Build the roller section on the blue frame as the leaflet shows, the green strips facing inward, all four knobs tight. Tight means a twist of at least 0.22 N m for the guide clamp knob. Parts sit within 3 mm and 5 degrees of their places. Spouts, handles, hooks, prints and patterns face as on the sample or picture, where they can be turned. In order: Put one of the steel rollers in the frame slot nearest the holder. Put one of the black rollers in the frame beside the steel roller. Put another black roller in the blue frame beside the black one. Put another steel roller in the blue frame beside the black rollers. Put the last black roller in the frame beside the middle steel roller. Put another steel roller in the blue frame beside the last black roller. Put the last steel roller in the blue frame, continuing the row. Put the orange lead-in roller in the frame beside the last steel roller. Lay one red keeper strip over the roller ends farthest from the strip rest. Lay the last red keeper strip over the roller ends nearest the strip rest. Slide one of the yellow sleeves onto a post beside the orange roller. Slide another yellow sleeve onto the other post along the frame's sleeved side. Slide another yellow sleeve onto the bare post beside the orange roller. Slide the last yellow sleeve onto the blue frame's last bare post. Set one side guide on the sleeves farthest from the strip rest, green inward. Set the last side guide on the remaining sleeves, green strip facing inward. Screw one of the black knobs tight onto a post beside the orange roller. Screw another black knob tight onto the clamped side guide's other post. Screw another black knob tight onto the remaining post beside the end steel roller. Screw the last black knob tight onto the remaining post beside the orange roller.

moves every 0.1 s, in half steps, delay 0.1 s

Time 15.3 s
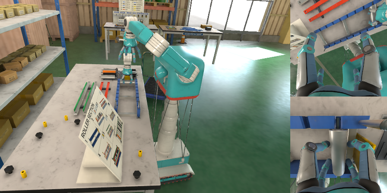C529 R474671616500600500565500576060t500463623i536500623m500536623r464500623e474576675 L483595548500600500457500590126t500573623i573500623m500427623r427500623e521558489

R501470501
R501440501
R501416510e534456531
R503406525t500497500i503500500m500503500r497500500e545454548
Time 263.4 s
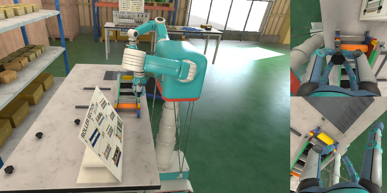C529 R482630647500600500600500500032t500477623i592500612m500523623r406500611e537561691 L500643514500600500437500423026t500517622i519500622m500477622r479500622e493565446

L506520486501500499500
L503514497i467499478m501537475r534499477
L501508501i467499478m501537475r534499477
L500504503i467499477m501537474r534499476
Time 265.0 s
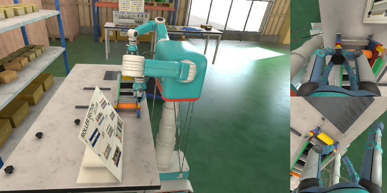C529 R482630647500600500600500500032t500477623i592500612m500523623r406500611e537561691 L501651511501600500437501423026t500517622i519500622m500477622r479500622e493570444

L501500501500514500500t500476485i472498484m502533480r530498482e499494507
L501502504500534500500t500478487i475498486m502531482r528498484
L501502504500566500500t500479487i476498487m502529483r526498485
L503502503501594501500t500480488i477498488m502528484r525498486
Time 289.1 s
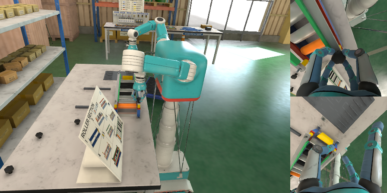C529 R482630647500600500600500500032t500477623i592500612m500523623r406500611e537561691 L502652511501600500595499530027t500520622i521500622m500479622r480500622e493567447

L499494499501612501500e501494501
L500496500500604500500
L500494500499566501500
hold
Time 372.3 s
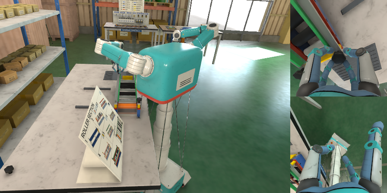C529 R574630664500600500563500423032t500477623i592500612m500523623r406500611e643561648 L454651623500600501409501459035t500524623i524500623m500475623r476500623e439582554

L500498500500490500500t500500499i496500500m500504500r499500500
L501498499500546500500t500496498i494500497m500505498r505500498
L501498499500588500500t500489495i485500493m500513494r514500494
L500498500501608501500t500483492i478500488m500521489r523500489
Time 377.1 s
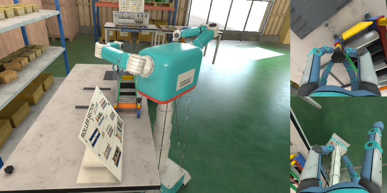C529 R574630664500600500563500423032t500477623i592500612m500523623r406500611e643561648 L454651623500600501592499539038t500526623i526500623m500475623r474500623e438587553

L501498499500388500500m500499500r499500500
L500498500500390500500
L500496500499390499500e501486501
L501496499499388499500
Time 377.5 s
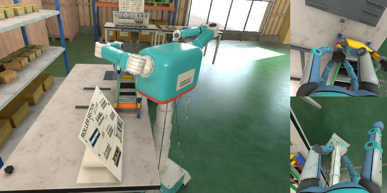C529 R574630664500600500563500423032t500477623i592500612m500523623r406500611e643561648 L454651623500600501534499594040t500527623i527500623m500473623r473500623e438586553

L501496499500388500500
L501498499500390500500
L500498500499390499500
L501498499499388499500
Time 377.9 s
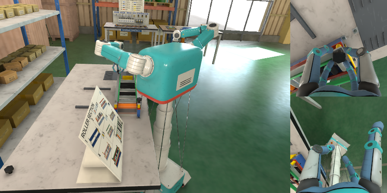C529 R574630664500600500563500423032t500477623i592500612m500523623r406500611e643561648 L454650623501600501464499593040t500527623i527500623m500473623r473500623e438584553

L503498500500388500500
L501496499500390500500
L501496499499390499500
L501498499499390499500
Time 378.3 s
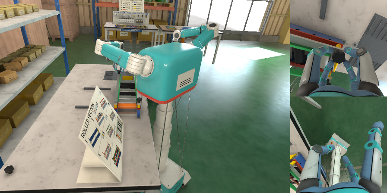C529 R574630664500600500563500423032t500477623i592500612m500523623r406500611e643561648 L454650623500600501404500529040t500527623i527500623m500473623r473500623e439583553

L501498499499388499500t500494500i494500500m500505500r505500500
L501496499500388500500
L500496500500416500500t500494500i494500500m500505500r505500500
Lt500499500i495500500m500505500r505500500
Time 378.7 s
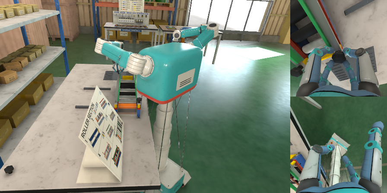C529 R574630664500600500563500423032t500477623i592500612m500523623r406500611e643561648 L454650623500600501414501449034t500523624i523500624m500476623r476500623e439581554

L501498499500518500500t500495498i493500497m500506498r506500498
L501498499500570500500t500489494i484500492m500515493r514500493
L501498499500602500500t500482491i477500487m500522488r522500488
L501498499501610501500t500488494i483500491m500516492r516500492
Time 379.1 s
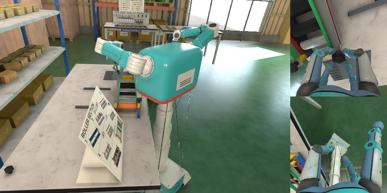C529 R574630664500600500563500423032t500477623i592500612m500523623r406500611e643561648 L454650623501600501411501455029t500521623i521500623m500478623r478500623e439581554

L501496499501610501500i484500492
L501496499501610501500
L501496499501612501500
L501496499501612501500
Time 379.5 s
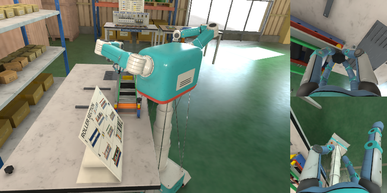C529 R574630664500600500563500423032t500477623i592500612m500523623r406500611e643561648 L454651623500600501406500534028t500521623i520500623m500479622r479500622e439583554

L501496499501612501500
L501496499501612501500
L501496499501610501500
L503496497500610500500
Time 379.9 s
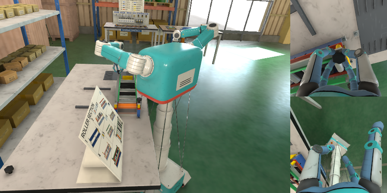C529 R574630664500600500563500423032t500477623i592500612m500523623r406500611e643561648 L454651623500600501461499592028t500521623i520500623m500479622r479500623e438585553

L503496497500610500500
L503496497501612501500t500487494i483500491m500516492r517500492
L503496497501612501500t500486494i480500490m500518491r519500491
L503496497501612501500t500484492i478500488m500521489r521500489
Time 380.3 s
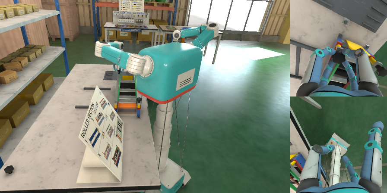C529 R574630664500600500563500423032t500477623i592500612m500523623r406500611e643561648 L454651623501600501540499592028t500521623i520500623m500479622r479500622e438586553

L503494497501612501500i477500487r522500488
L503494497501610501500t500484492m500522489
L501494499500610500500
L500494497500612500500
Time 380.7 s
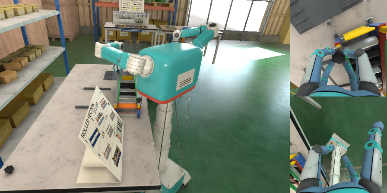C529 R574630664500600500563500423032t500477623i592500612m500523623r406500611e643561648 L454651623500600501590499543027t500520623i520500623m500479622r479500622e438587553

L500494497501612501500t500486493i480501490m500518491r518501491
L500494497501610501500t500489495i484501492m500515493r515501493
L500494497501586501500
L501494499500544500500t500488494i482501491m500516492r516501492
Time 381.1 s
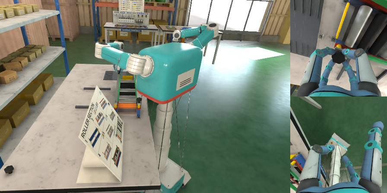C529 R574630664500600500563500423032t500477623i592500612m500523623r406500611e643561648 L454651623500600501593500464028t500520623i520500623m500479622r479500622e438588553

Lt500488495i483501492m500515493r515501493
Li483501492r515501493
Li483501492r515501493
Li483501492r515501493
Li483501492r515501493
hold
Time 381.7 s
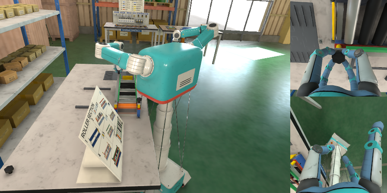C529 R574630664500600500563500423032t500477623i592500612m500523623r406500611e643561648 L454651623501600501579500438028t500521623i521500623m500479622r479500622e438588553

hold
L500494497500498500500t500494498i491500497m500508497r508500497
L500494497500496500500t500499500i499500500m500501500r501500500
L501494499501494501500t500501500i501500500m500499500r499500500
L501496499501488501500t500503500i502500500m500497500r497500500
L501498499500452500500t500504499i503500499m500497499r496500499
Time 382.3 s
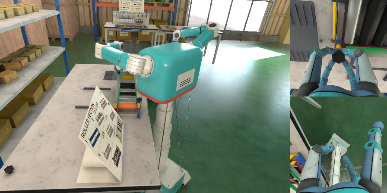C529 R574630664500600500563500423032t500477623i592500612m500523623r406500611e643561648 L454650623500600501581500441031t500522624i522500624m500477623r477500623e438588553

L501498499499414499500
L501498499499394499500i503500500m500499500r499500500
L501498499499390499500t500501500m500499500r499500500
L501498499500388500500m500499501r499500501
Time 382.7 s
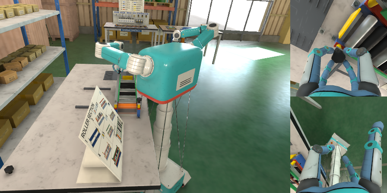C529 R574630664500600500563500423032t500477623i592500612m500523623r406500611e643561648 L454650623501600500600499499037t500526623i525500623m500475622r474500622e438587553

L501498499500388500500t500501500i501500500m500499501
L501496499501390499500m500499501
L500496497500390497500m500499500
L499496499499390499500
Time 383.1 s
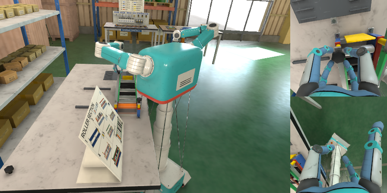C529 R574630664500600500563500423032t500477623i592500612m500523623r406500611e643561648 L454650623501600501569499572039t500527623i526500623m500474623r473500623e438587553

L500498500499388499500
L503498500499390499500
L501498499499390499500
L501496499500390500500
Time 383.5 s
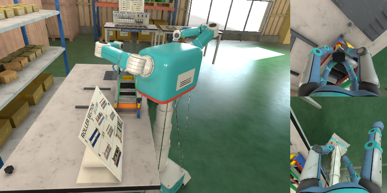C529 R574630664500600500563500423032t500477623i592500612m500523623r406500611e643561648 L454651623501600501495499600040t500527623i526500623m500473623r473500623e438586553

L501496499500388500500e501488504
L501498499499388499500
L501498499499390499500
L501498499499390499500
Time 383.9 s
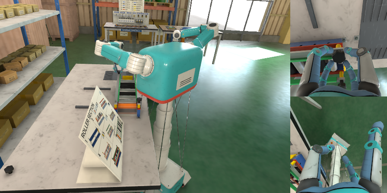C529 R574630664500600500563500423032t500477623i592500612m500523623r406500611e643560649 L454650623501600501430500572040t500527623i526500623m500473623r473500623e438584553

L500496500499390499500
L500498500499388499500
L501498499499388499500t500497500i496500500m500504500r504500500
L501496499500390500500t500496500i495500500m500505500r505500500
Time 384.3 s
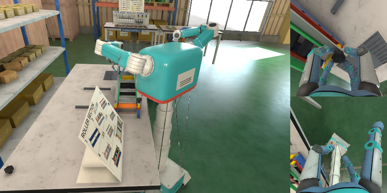C529 R574630664500600500563500423032t500477623i592500612m500523623r406500611e643560649 L454651623501600501401501488040t500527623i526500623m500473623r473500623e438583553

L501496499500398500500r505500500
L501498499499438499500t500496500i495500500m500505500r505500500
L501498499500488500500t500496500m500504500r501500500
L501498499500546500500t500498499i496500498m500504498r505500498
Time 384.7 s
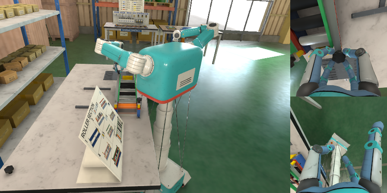C529 R574630664500600500563500423032t500477623i592500612m500523623r406500611e643560649 L454650623501600501423501436031t500523623i522500623m500478623r477500624e439582554

L501498499500590500500t500492497i487500494m500513494r514500494
L500498500501608501500t500486493i479500489m500521489r523500488
L501496499501610501500t500489495i483500492m500516492r518500491
L501496499501610501500r517500492
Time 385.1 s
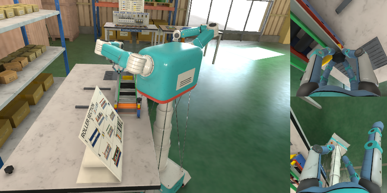C529 R574630664500600500563500423032t500477623i592500612m500523623r406500611e643560649 L454651623501600501400501494028t500521622i520500623m500480622r479500623e439583554

L501496499501610501500
L501496499501612501500
L501496499501612501500m500515493
L501496499501612501500
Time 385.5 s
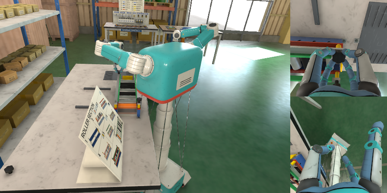C529 R574630664500600500563500423032t500477623i592500612m500523623r406500611e643560649 L454651623501600501427500569028t500521622i520500623m500480622r479500623e438584553

L501496499501610501500
L501496499501610501500
L501496499501610501500
L501496499501612501500
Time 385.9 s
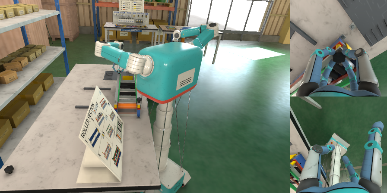C529 R574630664500600500563500423032t500477623i592500612m500523623r406500611e643560649 L454651623501600501500499600028t500521622i520500623m500480622r479500623e438586553

L501496499501612501500
L501496499501610501500
L503496497501610501500
L503496497500612500500
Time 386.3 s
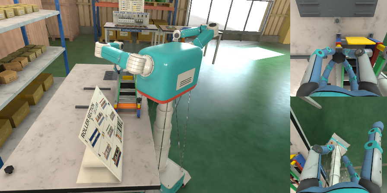C529 R574630664500600500563500423032t500477623i592500612m500523623r406500611e643560649 L454651623500600501573499569028t500521622i520500623m500480622r479500623e438587553

L503494497500612500500t500489495i483500492m500516493r518500492
L503494497501610501500t500487494i480500490m500519491r520500490
L503496497501612501500t500486492i478500488m500521489r522500488
L503494497501612501500t500485492i477500487m500522488r523500487
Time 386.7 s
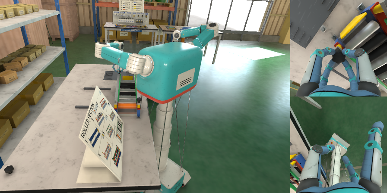C529 R574630664500600500563500423032t500477623i592500612m500523623r406500611e643560649 L454651623501600501600500494028t500521622i520500623m500480622r479500623e438587553

L503494497501604501500
L501494499500566500500r523500488
hold
Lt500488494i480500490m500519491r520500490
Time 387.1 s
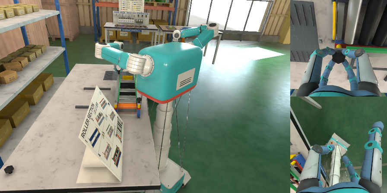C529 R574630664500600500563500423032t500477623i592500612m500523623r406500611e643560649 L454651623501600501579500439027t500521622i520500622m500480622r479500622e438588553

Lt500490496i484500493m500515494r516500493
Lt500493497i488500495m500512495r512500495
Lt500497499i496500499m500504499r505500499
L501496496500496500500t500501500i501500500m500499500r499500500
L501496496500494500500t500502500i502500500m500498500r498500500
L501498499500488500500t500503499i502500499m500497499r497500499
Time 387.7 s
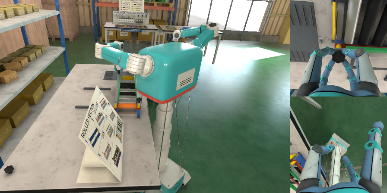C529 R574630664500600500563500423032t500477623i592500612m500523623r406500611e643560649 L454651623501600501580500440031t500522623i522500623m500478623r478500623e438588553

L501498499500452500500
L501498499500414500500t500501500
L501498499499394499500i501500500
L501498499499390499500i502500500r499500500
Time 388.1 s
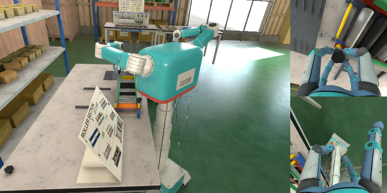C529 R574630664500600500563500423032t500477623i592500612m500523623r406500611e643560649 L454651623500600501598500479035t500525622i523500622m500476622r476500622e438588553

L501498499500390500500t500501501m500499501r499500501
L501498499500390500500
L499496499499388499500i502500501m500498501r499500501
L499496499499388499500t500501500r499500500
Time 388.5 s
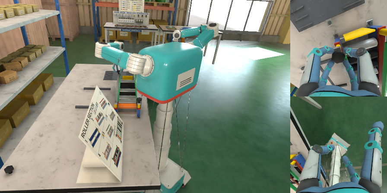C529 R574630664500600500563500423032t500477623i592500612m500523623r406500611e643560649 L454651623501600501582499557037t500525623i525500623m500474623r474500623e438587553

L501498499500390500500t500501500
L501498499500390500500
L501496499500388500500
L500496500499388499500
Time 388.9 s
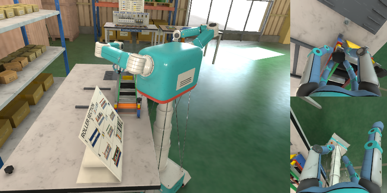C529 R574630664500600500563500423032t500477623i592500612m500523623r406500611e643560649 L454651623500600501515499599039t500526623i527500623m500474623r474500623e438586553

L501498499499390499500e501490501
L501498499499390499500
L501496499500390500500
L501498499500388500500
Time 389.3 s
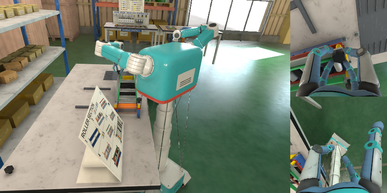C529 R574630664500600500563500423032t500477623i592500612m500523623r406500611e643560649 L454651623501600501438500579039t500526623i527500623m500474623r474500623e438585553

L501498499499388499500
L500496500499390499500
L500496500500390500500
L503498500500390500500t500496500i495500500m500504500r504500500
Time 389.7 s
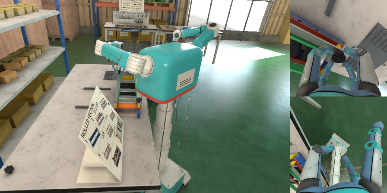C529 R574630664500600500563500423032t500477623i592500612m500523623r406500611e643560649 L454651623501600501400501509039t500526623i527500623m500474623r474500623e438584553

L501498499499388499500t500495500i494500500m500505500r505500500
L501498499499396499500t500495500m500505500
L501498499500438500500t500495500i495500500m500505500r505500500
L501496499500490500500t500497499i494500498m500505498r505500498
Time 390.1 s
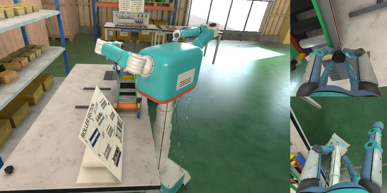C529 R574630664500600500563500423032t500477623i592500612m500523623r406500611e643560649 L454651623500600501422501438032t500522623i522500624m500477623r477500623e439582554

L501496499500546500500t500491495i485500493m500514493r514500493
L501498499501588501500t500486492i478500488m500521489r521500489
L501496499501608501500i479500489
L501494499501612501500t500487494i480500490
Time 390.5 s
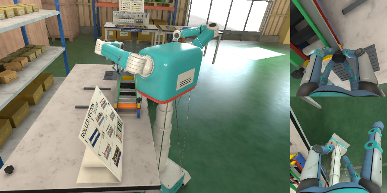C529 R574630664500600500563500423032t500477623i592500612m500523623r406500611e643560649 L454651623500600501407501464028t500521622i520500623m500479622r479500622e439583554

L501494499500612500500
L501494499501610501500t500487494
L501494499501610501500
L501494499501612501500
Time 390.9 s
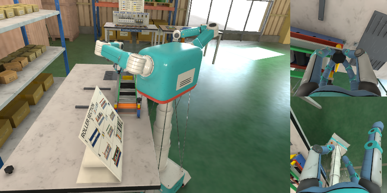C529 R574630664500600500563500423032t500477623i592500612m500523623r406500611e643560649 L454651623500600501415500552028t500521622i520500623m500479622r479500622e438584553

L501494499501612501500
L501494499501612501500
L501494499501610501500t500486493i479500489m500520490r521500489
L501494499501610501500t500485493m500521489
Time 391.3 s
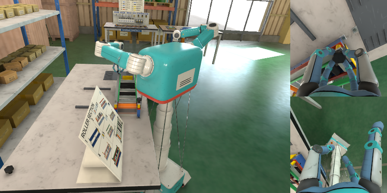C529 R574630664500600500563500423032t500477623i592500612m500523623r406500611e643560649 L454651623500600501480499598028t500521622i520500623m500479622r479500622e438586553

L503494497501612501500i478500488r522500489
L503494497501612501500
L503494497500610500500t500484492i477500487m500522488r522500488
L503494497500610500500
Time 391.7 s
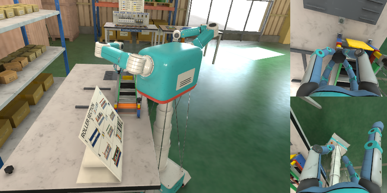C529 R574630664500600500563500423032t500477623i592500612m500523623r406500611e643560649 L454651623500600501558499582028t500521622i520500623m500479622r479500622e438587553

L503494497501612501500
L503494497501612501500
L503494497501612501500
L503494497500610500500
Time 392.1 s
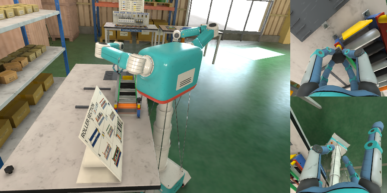C529 R574630664500600500563500423032t500477623i592500612m500523623r406500611e643560649 L454651623500600501599500514027t500521622i520500623m500479622r479500622e438587553

L500494497500610500500
L500494497501604501500
L501494496501566501500
L500494497500524500500
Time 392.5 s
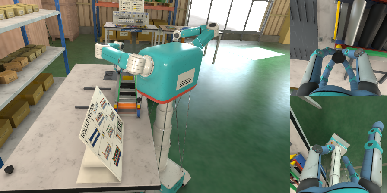C529 R574630664500600500563500423032t500477623i592500612m500523623r406500611e643560649 L454651623500600501581500442027t500520622i520500623m500479622r479500622e438588553

hold
hold
L500494497500498500500t500488494i482500491m500517492r517500492
L500494497500496500500t500496499i494500498m500506498r506500498
L500494497500494500500t500501500i501500500m500499500r499500500
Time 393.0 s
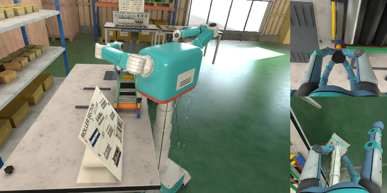C529 R574630664500600500563500423032t500477623i592500612m500523623r406500611e643560649 L454651623501600501579500439028t500521622i520500623m500479622r479500622e438588553

L500496497500486500500t500502500i502500500m500498500r498500500
L501496499500452500500t500503500i503500500m500497500r497500500
L501496499500414500500r497500500
L501498499500396500500t500502500r498500500
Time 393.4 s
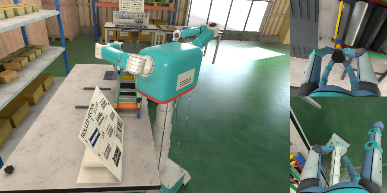C529 R574630664500600500563500423032t500477623i592500612m500523623r406500611e643560649 L454651623501600501592500460033t500524623i523500623m500476623r477500623e438588553

L501498499499392499500i502500500m500498500
L501498499500392497500t500502500i502500500r499500500
L501498499500392500500m500498500
L501498499499392499500r498500500
